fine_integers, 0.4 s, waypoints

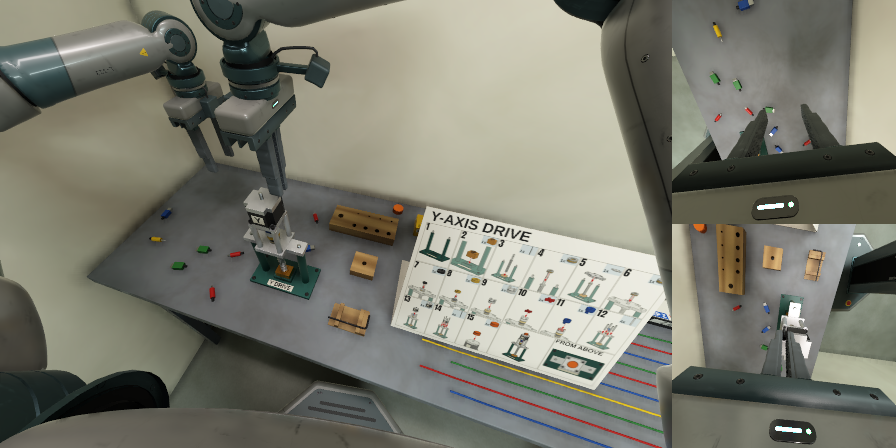R 456 170 1092, 0 1 -100, -99 16 0, 7. L 625 392 1006, -1 0 -100, 99 -16 -1, 60. Base. Head 9 50. Camera 132 15 1397, 63 10 -77, 15 -99 0
45644,17033,109181,-20334,23854,104,743,62477,39191,100601,-23937,-20321,102,6044,0,0,0,1513,8721

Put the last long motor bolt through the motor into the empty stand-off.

45644,17059,108950,-20381,23880,46,1743,62386,39130,100633,-23877,-20377,74,6044,-32,1,0,1513,8697
